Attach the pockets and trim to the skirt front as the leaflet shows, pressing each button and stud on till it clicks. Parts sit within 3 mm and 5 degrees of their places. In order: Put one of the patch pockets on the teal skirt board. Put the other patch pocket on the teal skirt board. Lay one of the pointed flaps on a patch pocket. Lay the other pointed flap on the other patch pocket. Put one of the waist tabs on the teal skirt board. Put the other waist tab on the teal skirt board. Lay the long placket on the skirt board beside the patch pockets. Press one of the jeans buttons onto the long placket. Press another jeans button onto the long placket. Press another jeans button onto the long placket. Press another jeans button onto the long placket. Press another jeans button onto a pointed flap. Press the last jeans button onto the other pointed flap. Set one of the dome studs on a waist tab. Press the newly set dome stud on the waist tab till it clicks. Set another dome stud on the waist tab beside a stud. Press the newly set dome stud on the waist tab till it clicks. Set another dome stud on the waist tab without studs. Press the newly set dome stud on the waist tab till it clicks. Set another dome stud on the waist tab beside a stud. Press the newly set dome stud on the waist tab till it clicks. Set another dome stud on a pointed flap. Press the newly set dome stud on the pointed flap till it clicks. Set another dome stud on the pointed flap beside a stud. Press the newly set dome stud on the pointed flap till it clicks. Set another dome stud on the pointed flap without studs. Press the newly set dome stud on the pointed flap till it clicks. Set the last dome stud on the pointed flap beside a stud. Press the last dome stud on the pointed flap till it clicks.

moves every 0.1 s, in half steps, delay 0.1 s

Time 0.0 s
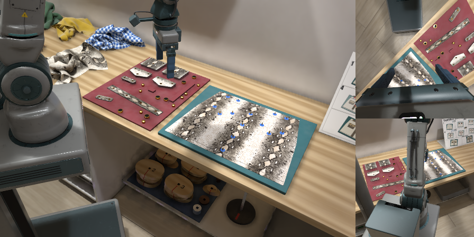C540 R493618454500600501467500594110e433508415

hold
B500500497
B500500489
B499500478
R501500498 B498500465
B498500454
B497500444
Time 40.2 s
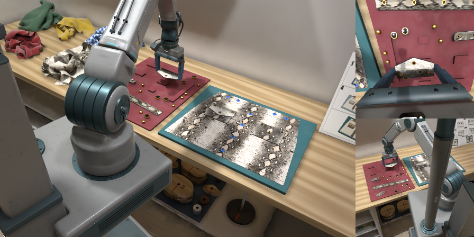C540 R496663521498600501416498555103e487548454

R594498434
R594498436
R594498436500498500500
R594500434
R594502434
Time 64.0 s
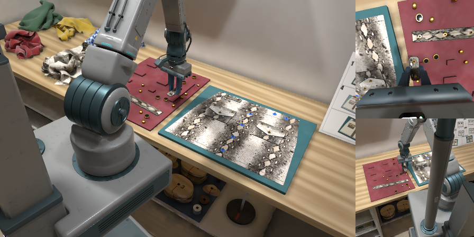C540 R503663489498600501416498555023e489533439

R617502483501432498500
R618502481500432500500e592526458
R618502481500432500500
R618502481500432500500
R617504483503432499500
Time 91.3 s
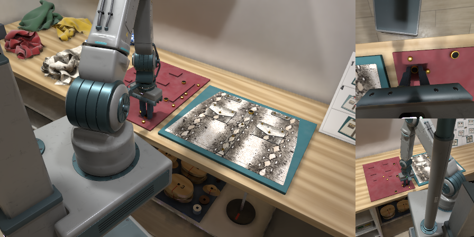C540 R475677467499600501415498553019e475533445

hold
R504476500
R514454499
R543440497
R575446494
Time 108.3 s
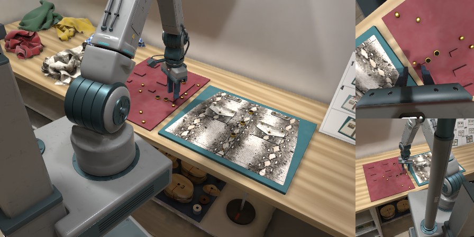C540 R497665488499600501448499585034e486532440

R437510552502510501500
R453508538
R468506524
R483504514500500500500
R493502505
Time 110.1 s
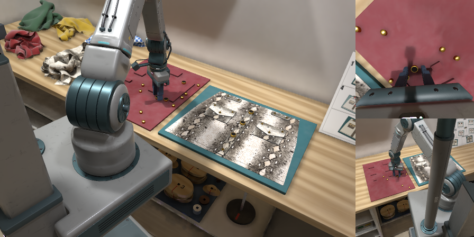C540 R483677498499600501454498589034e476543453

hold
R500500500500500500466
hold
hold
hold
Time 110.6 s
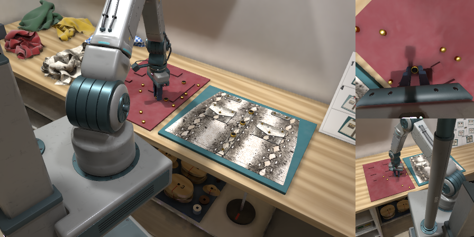C540 R483677498499600501454498589019e476543453

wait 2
R505476496e509482484
R511452488500498500500
R532438463500492500500
R550444436500486500500
R568460416500482500500
R573474410500480500500
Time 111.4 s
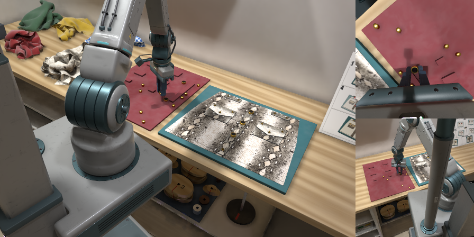C540 R489667492499600501449498586019e480534445

R577486408497480501500
R577490408499478502500
R576494405500478500500
R575498407500478500500
R575502407498478499500
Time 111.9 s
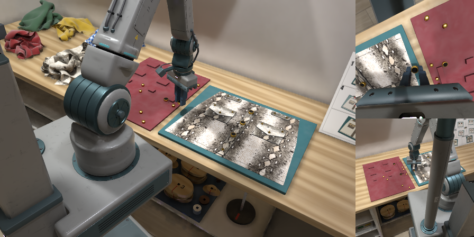C540 R508663469499600502434498575019e494527429

R577504408498478499500
R577504408500478500500
R575506407500478500500
R574508409501480498500
R570510413501484498500
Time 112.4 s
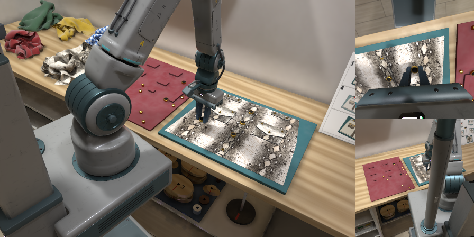C540 R527664446499600502421498561019e508525414

R561510424498488499500
R552510440
R535510458
R522506473500500500500
R510502487
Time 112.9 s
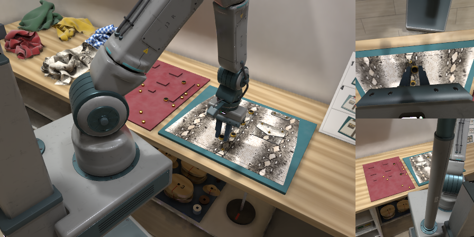C540 R542666429500600501416499554019e517527403

R504500497
hold
hold
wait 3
R499516497
R499530493
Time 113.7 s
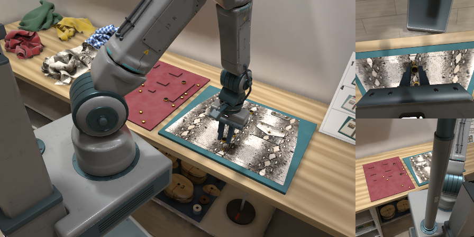C540 R543667427500600501416499554019e518528401

R501534494
R501526498
R500520500501498498500
R500516500
R500510500
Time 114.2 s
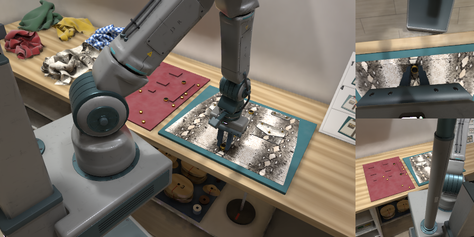C540 R543673426500600502416499554019e522532404

hold
hold
hold
R500504500
R500510500
R500512500
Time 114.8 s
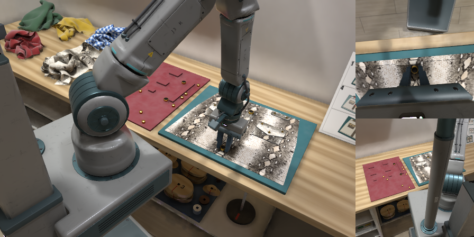C540 R543675426500600502415499553019e523533405

hold
R500512500
R500510500
R500504500
R500498500
R500496500
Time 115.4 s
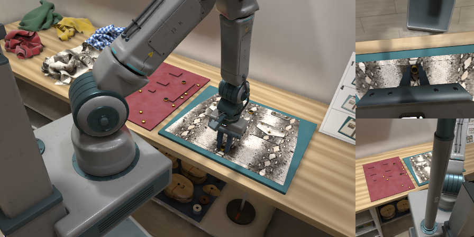C540 R543675426500600502415499553019e523533406

hold
hold
R500496500500500500510
hold
hold
hold
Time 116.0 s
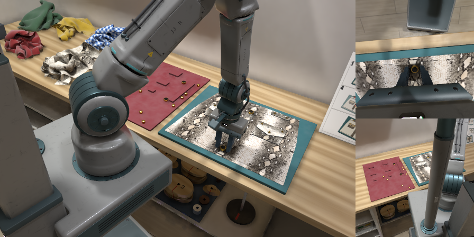C540 R543675426500600502415499553029e523533405

R497490501
R494470506
R482454524500506500500
R462454552500516500500
R446464575499524502505
R438476587499530502500
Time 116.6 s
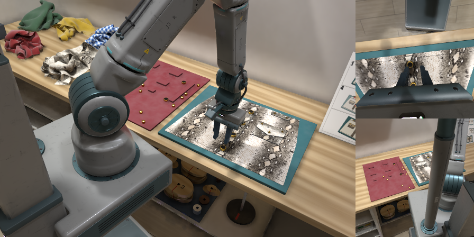C540 R540667431500600502418499557029e516527406

R437484588500532500500
R434492589500534500500
R434496589500534500500e454504557
R436500590500534500500e457508556
R436500590500534500500e454510557
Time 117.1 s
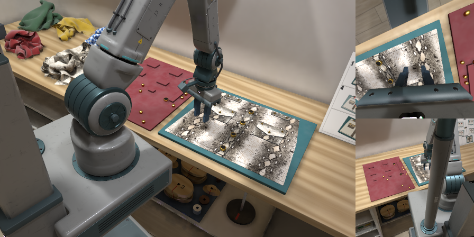C540 R523663453500600501437499578034e503526421

R435502592502534501500e448514560
R434504589502534501500e447516557
R434506589500532500500
R437508588500530500500
R438510587500528500500
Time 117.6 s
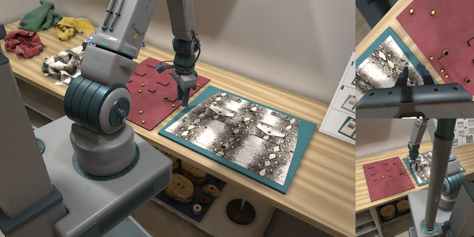C540 R506664476499600501462499593034e490529435

R446510575502522501500
R453510563502514501500
R467508546
R478508531
R488504516500500500500
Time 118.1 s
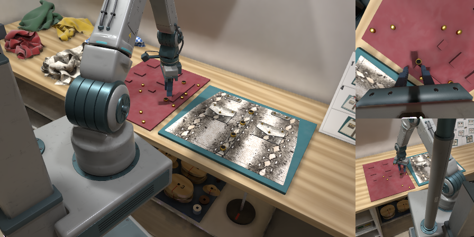C540 R493667493499600501478499598034e480535446

hold
hold
hold
hold
hold
R500516500
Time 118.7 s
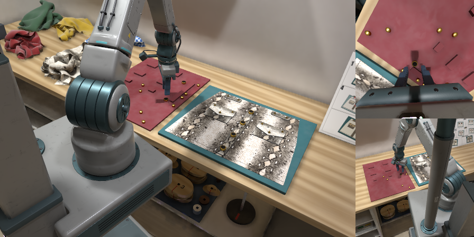C540 R492667495499600501478499598034e479536447

R500534500
R500544500
R502538501
R501530498
R501522498
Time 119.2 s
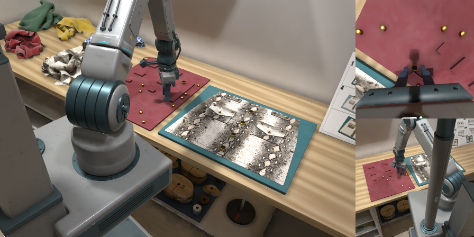C540 R492675495499600501478499598034e480541451

R500512500
hold
hold
R500500500500500500466
hold
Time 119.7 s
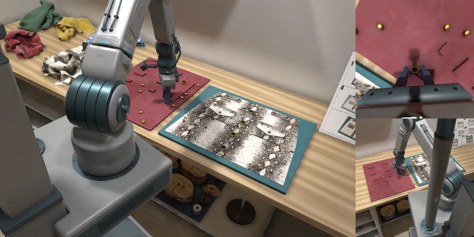C540 R492677495499600501478499598034e480543452

hold
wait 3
R502474497500496500500
R509450496500492500500
R535434487500480500500
R560440479500468500500
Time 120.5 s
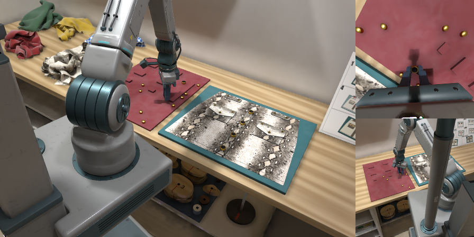C540 R493673495499600501476498597019e480539450

R580454472500462500500
R585472467500460500500
R588486467498460499500
R587494468500460500500
R589500468500460500500
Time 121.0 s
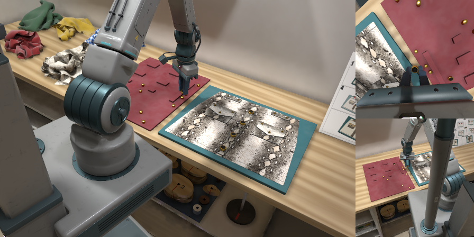C540 R511663488499600501447498585019e492533439

R589504468500460500500
R591508469500460500500
R589510468500462500500
R581512470500470500500
R570514473501480498500
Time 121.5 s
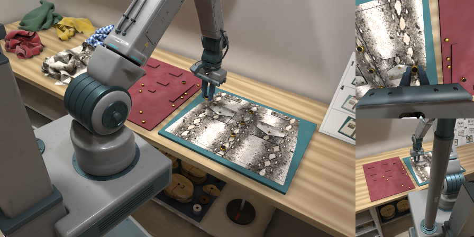C540 R534663481499600501421498561019e508536431

R549512482501490498500
R532508488
R515504494
hold
R500500500
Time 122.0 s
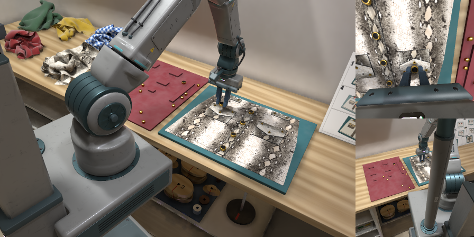C540 R545666476499600502416499554019e516540428

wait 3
R500500500500498500500
hold
hold
R498514499
R495530497
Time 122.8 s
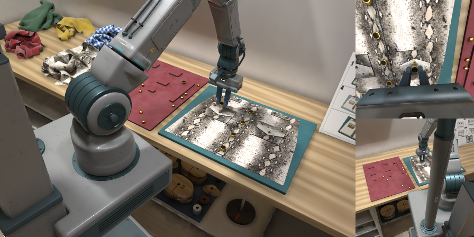C540 R545666476499600502415499553019e516540428

R495534497
R498528499
R500520500
R500518500
R500510500
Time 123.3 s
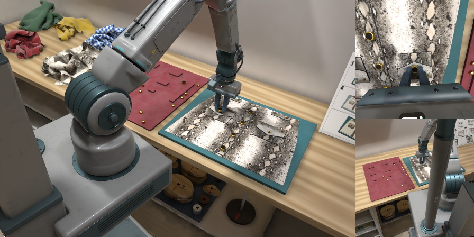C540 R545673476499600502415499553019e517544430

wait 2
R500506500
R500508500
R500510500
R500514500
hold
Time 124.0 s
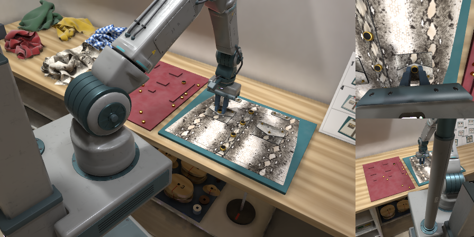C540 R545674476499600502415499553019e518544431

R499510502
R499504502
R499498502
R499496502
hold
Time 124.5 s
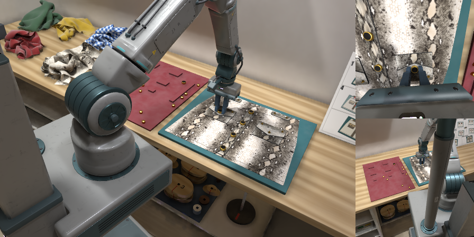C540 R545674476499600501415499553019e518544431

hold
R500496500500500500510
hold
R500496500
hold
R499488502500502500500
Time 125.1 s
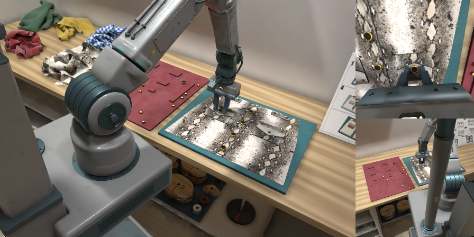C540 R545673476500600501415499553029e517544431

R496470507500504500500
R484456525500514500500
R465454554500532500500
R451464578500546500505
R442478591500554500500e449508550
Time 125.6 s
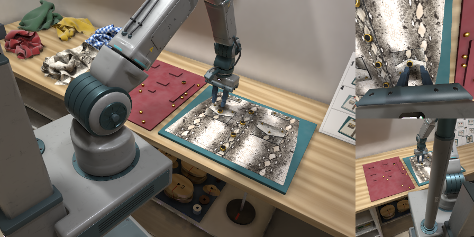C540 R542666481499600502421499562029e512540432

R441490593499558502500
R440496595499562502500
R440500595500562500500
R438504594501560498500
R441508593501556498500
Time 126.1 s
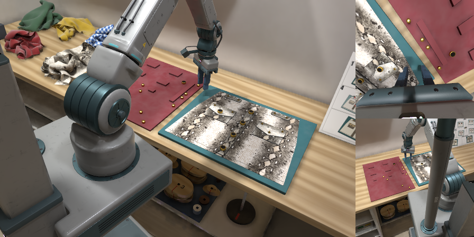C540 R527663504499600501461499592034e499545446

R443512590500552500500
R451512580500542500500
R458512566500530500500
R468510549503516499500
R480508532
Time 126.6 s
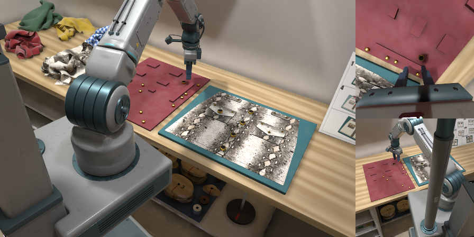C540 R513666525499600500501500600034e487556458

R488504516
R496502507500500500500
hold
hold
hold
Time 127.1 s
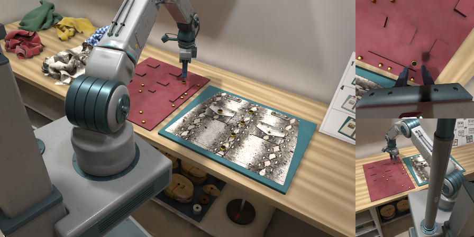C540 R510667529499600501504499600034e485559461

hold
R498516499
R499534497
R499544497
R500538500
R500530500
